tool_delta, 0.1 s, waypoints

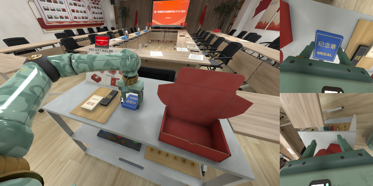R 497 258 132, 12 88 46, -24 47 -85, 69. L -41 335 360, 0 100 0, -94 0 35, 74. Base. Head 26 38. Camera 451, 0 62 79, 100 0 0

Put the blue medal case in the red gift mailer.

R500501501 L507433500501499504493 B500500500 E496501
